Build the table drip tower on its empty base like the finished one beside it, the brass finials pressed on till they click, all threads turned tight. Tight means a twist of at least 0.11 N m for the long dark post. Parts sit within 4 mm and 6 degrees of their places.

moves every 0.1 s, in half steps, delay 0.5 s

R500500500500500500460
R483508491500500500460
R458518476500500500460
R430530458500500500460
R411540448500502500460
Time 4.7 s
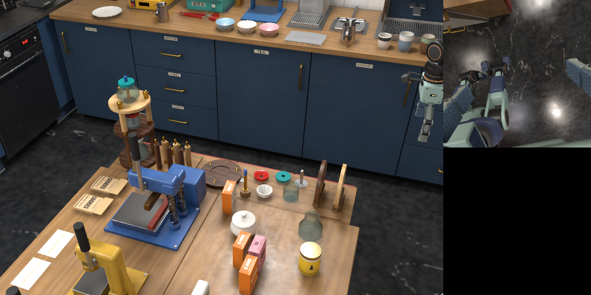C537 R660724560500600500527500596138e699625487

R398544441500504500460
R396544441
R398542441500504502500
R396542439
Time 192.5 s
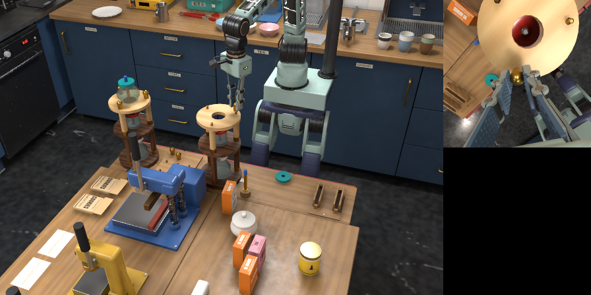C537 R507715593499600499437500577020e561627661

R500524500
R500530500
R500534500
R500534500
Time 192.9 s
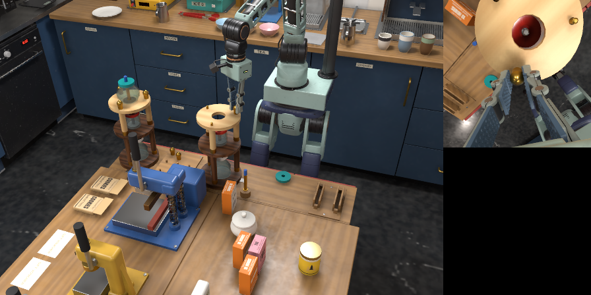C537 R507718593499600499437500577020e560627661

hold
hold
hold
R500512500
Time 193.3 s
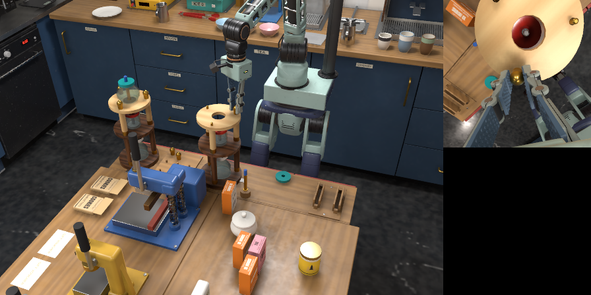C537 R507719593498600498437501577020e560627661

R500500500502500498514
R500496500
R502496502
hold
R500500500
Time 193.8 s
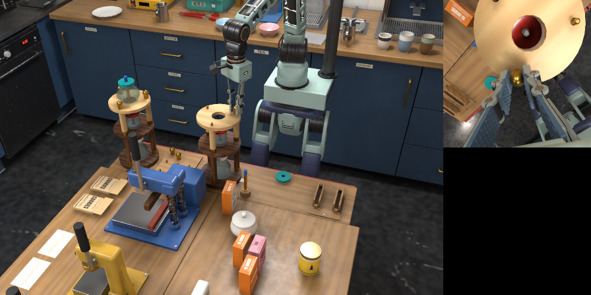C537 R507719593498600498437501577019e560627660

hold
hold
R500468500
R496436502
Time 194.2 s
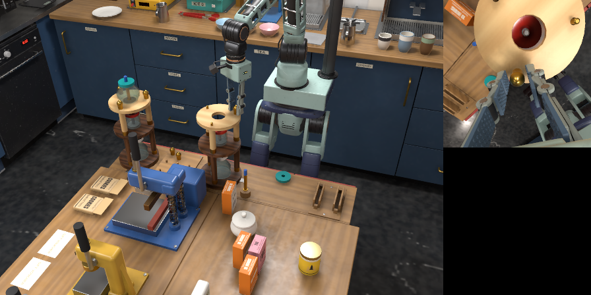C537 R507719593499600498437501577034e560627661

R479434514500496500500
R454452524502492500504
R423476533502484500500
R400498543500476500500
R388520548500468500500
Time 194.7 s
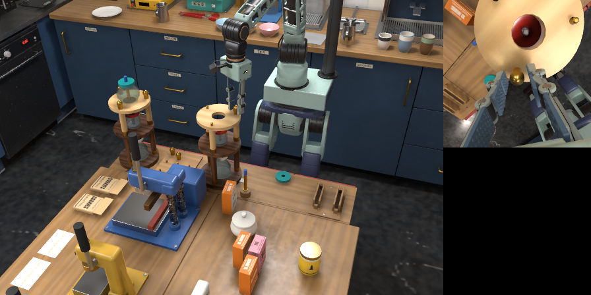C537 R507717593499600499437501577033e560627661

R390538544500464500500
R395556540500460500500e449526465
R403570535500456502500
R415584532500454502500
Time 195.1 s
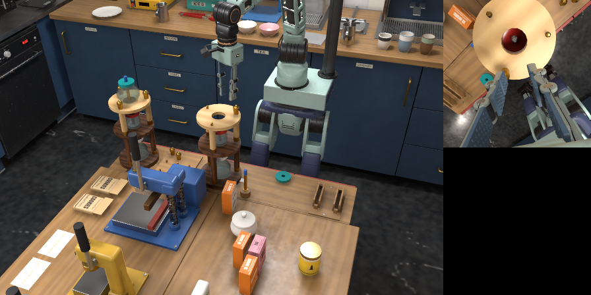C537 R498706597499600499432500573038e558627662

R424594525500454502500
R436604520500456502500
R447610515500456502500
R459614512500460502500
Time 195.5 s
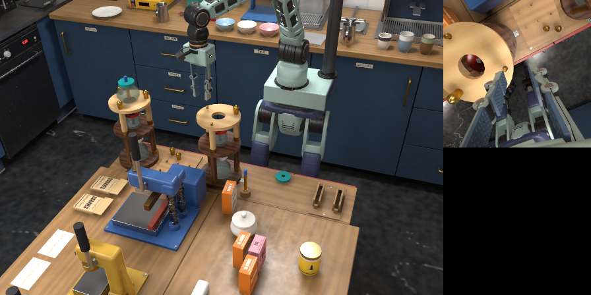C537 R474713607500600499415501553038e547632656

R469618509500464502500
R478620506500468502500
R486616501500474502500
R494594499500482502500
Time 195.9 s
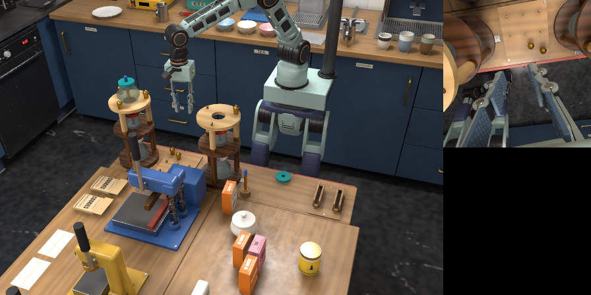C537 R457733614500600499402500521038e533640650

R498570500498490502500
R500536500498496502500
R500510500
hold
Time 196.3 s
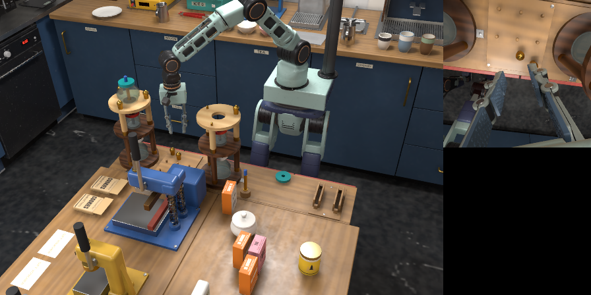C537 R449759616500600500400500493038e521649646

hold
R500524500
R500550500
R500560500
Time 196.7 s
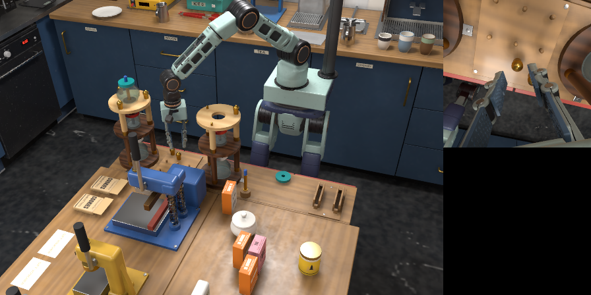C537 R448774616500600500401500484038e516655644

R500552500
R500530500
R500510500
hold
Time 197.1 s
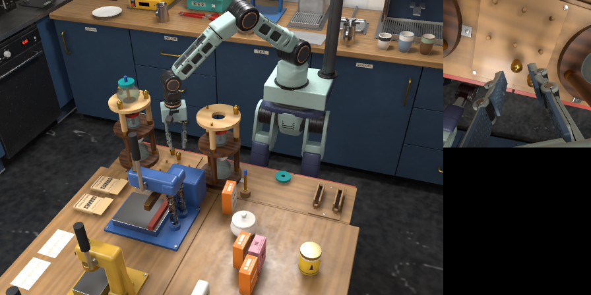C537 R448776616499600500401499484038e515656644

R500500500500500500462
hold
hold
hold
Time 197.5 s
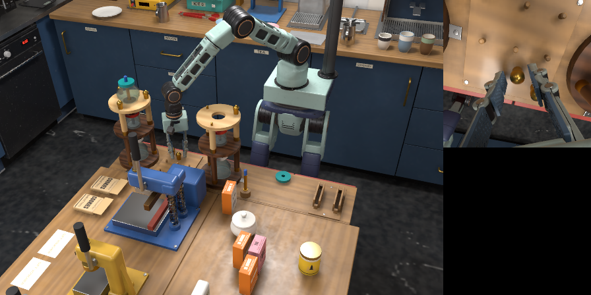C537 R448787616499600500401500484038e512662642

hold
hold
hold
hold
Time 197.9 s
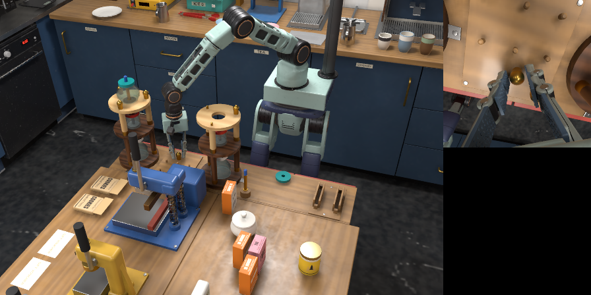C537 R448787616499600500401499484023e512662642

R500488500e508494495
R500470500
R502432496
R503398494
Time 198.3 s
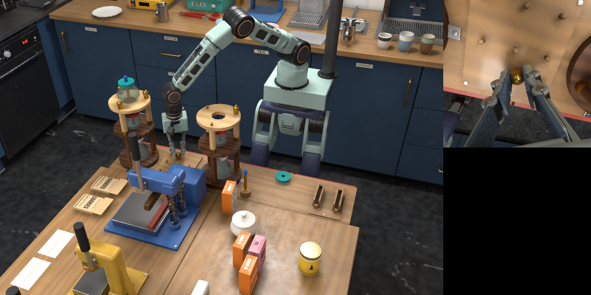C537 R448787616499600500401499484020e512662642

R507378489
R509372483
R514372473
R519374466
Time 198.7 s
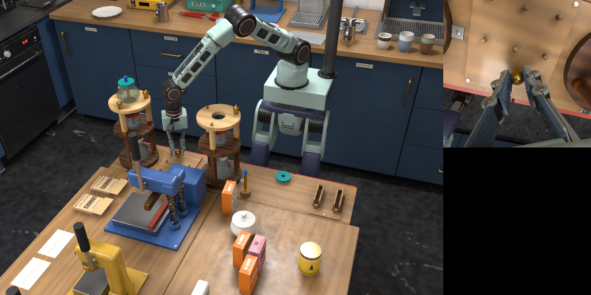C537 R448782616499600500401499484020e513660642

R526378457
R532382451
R543390444
R552400437
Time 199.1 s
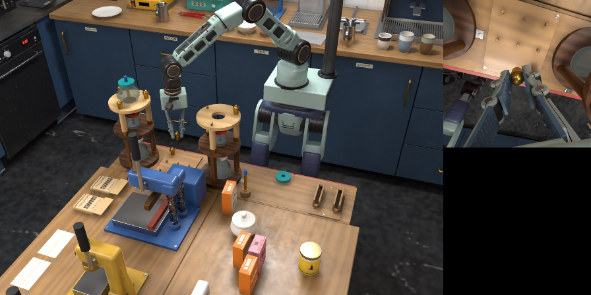C537 R450756613499600500401499484020e522649646

R566414428
R577432423e536498477
R589454418
R593478419
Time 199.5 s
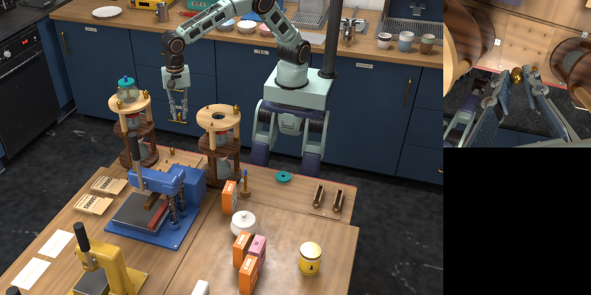C537 R456729603499600500401499484020e530643648

R575504439
R553522461
R526520482
hold
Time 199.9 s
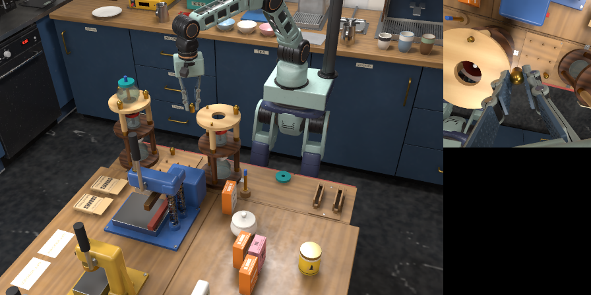C537 R471712587499600500401499484020e537640645

hold
hold
R500504498
R500508498
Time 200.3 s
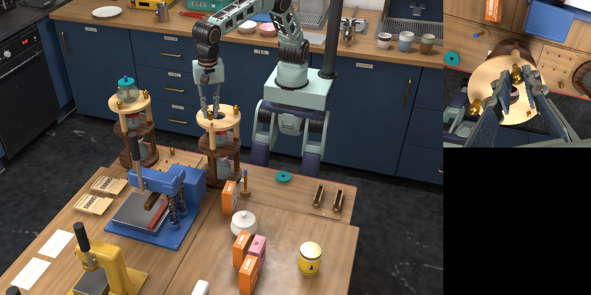C537 R486713575499600500401499484020e544640641

R500512498
R500512498
R500514500
R500516500
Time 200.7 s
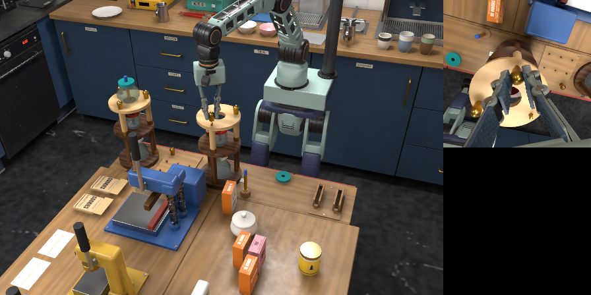C537 R486713575500600500401499484020e544640641

R500516500
R500516500
R500516500
R500522500
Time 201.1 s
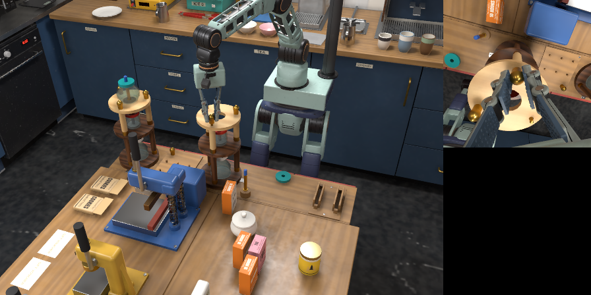C537 R486716575499600500401499484020e544641641

R500530500
R500534500
R500536498
hold
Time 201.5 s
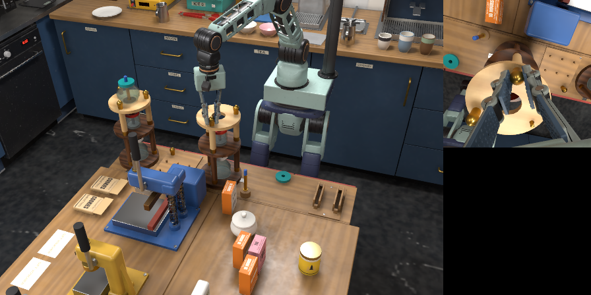C537 R486718575499600499401499484020e544641641

hold
hold
R500512500
R500502500502500498514
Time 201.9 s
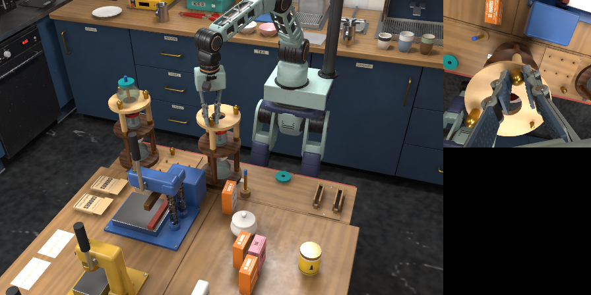C537 R486719575499600498401498484020e544640641

R500500500
hold
R500498500
hold
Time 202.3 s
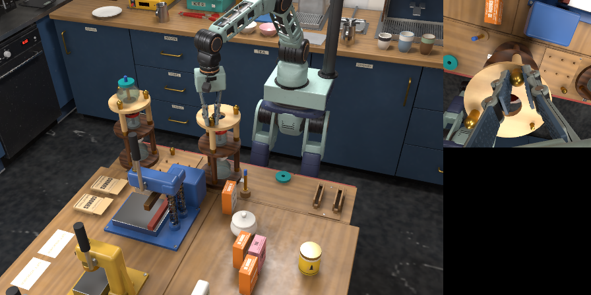C537 R486719575499600499401499484019e544641641

hold
hold
R500478500
R500458500
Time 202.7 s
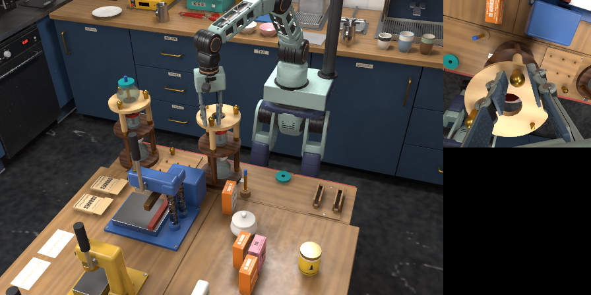C537 R486719575500600499401500484034e544641641

R500450502
R500458502502500500500
R500476500
R500494500
hold
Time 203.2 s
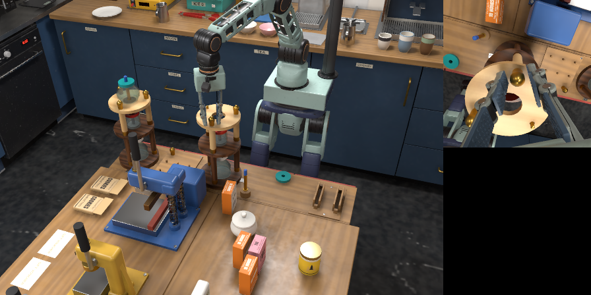C537 R486718575500600499401500484034e544641641

R500500500500500500466
R500500500
hold
hold
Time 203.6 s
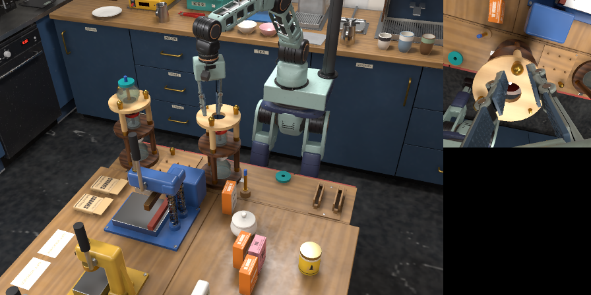C537 R486709575500600500401500484034e544640641

hold
hold
R500502500
R500510500
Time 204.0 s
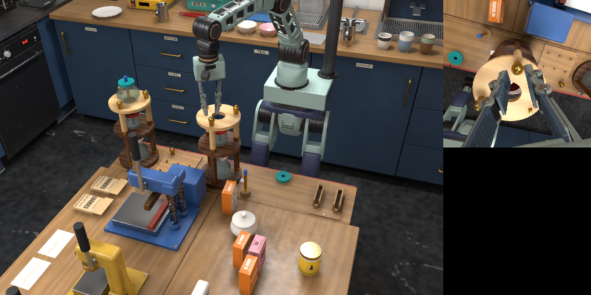C537 R486709575500600500401500484020e544640641

R500520500
R500526500
R500526500
R500526500
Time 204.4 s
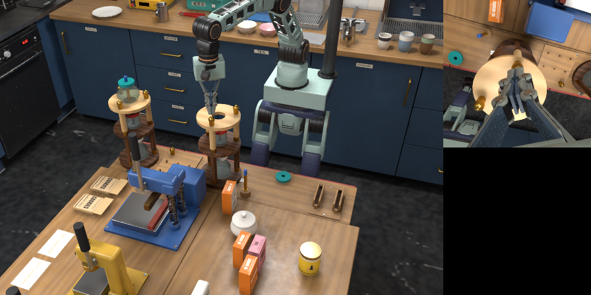C537 R486709575500600500401500484000e544640641

R500532500
R500534500
R500532498
R500518498
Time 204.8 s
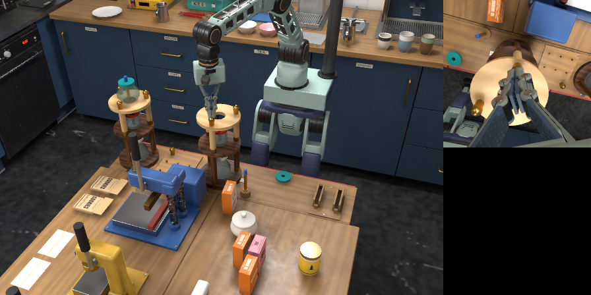C537 R486713575500600500401500484000e544640641

R500506498
R500494498
R500484500
R500484502
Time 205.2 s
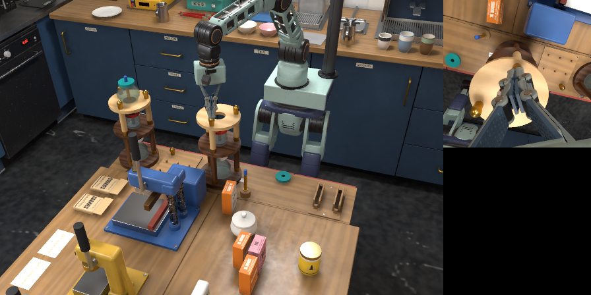C537 R486713575499600499401498484000e544640642

hold
hold
hold
R500490500
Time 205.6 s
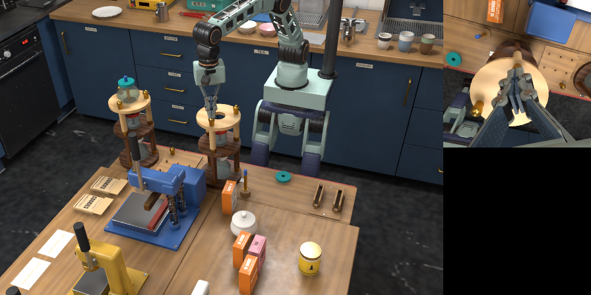C537 R486712575500600500401500484000e544641641

R496478502
R484470520
R467468539500502500538
R450484567500504500500
R435508584500506500500
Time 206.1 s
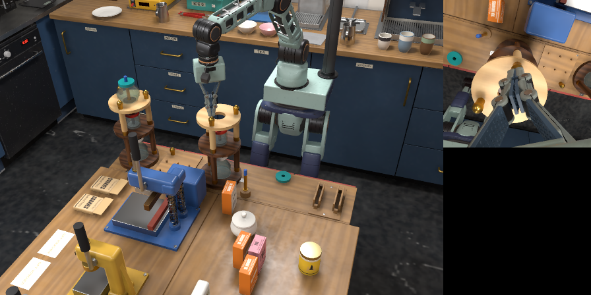C537 R486711575500600500401500484000e544640641

R432536589500508500500
R435556584500510500500
R441572578500510500500
R444580571500510500500e480506504
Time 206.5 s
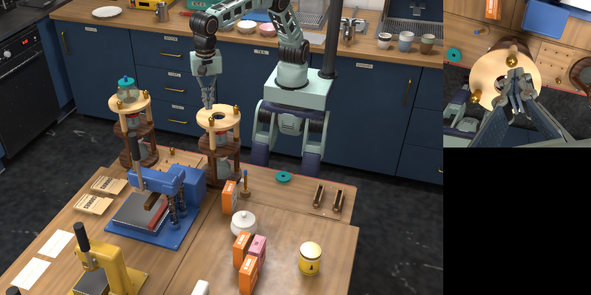C537 R483705579500600500401500485000e542639643

R448590563500512500500
R451598555500512502500
R452602549500510502500
R456602542500510502500
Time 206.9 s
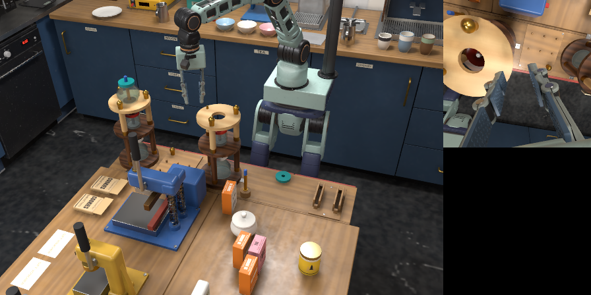C537 R469711598500600500400500491038e539637651

R459606536500510500500
R459610534500510500500
R460608528500508502500
R464604521500506502500
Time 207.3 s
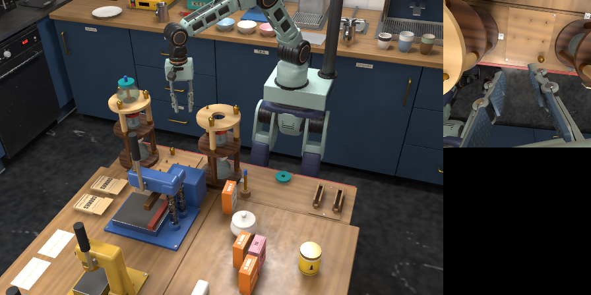C537 R457731612500600500400500499038e533639651

R473586515500504502500
R483562508
R492532503
hold
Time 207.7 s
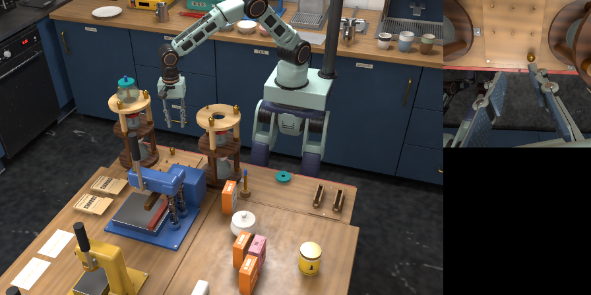C537 R448754621501600500400501507038e522647648

hold
hold
R500526500
R500550500
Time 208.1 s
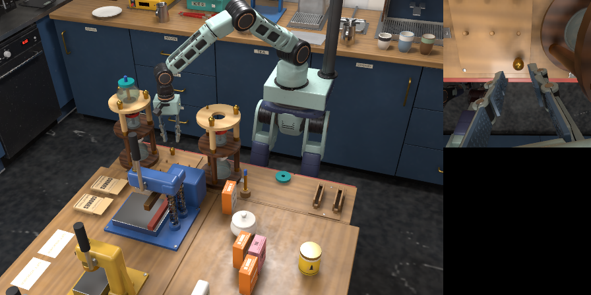C537 R442773624500600500400500510038e513657646

R500560502
R500550502
R500530500
R500510500
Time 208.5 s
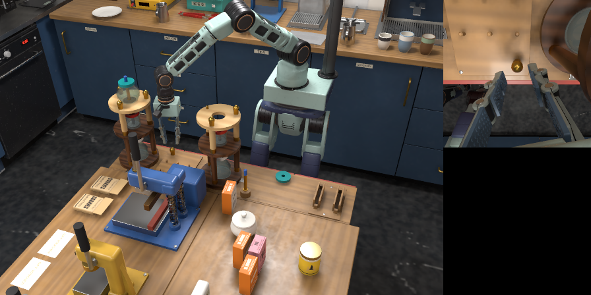C537 R441774624499600500400499510038e513657646

hold
R500498500500500500462
hold
hold
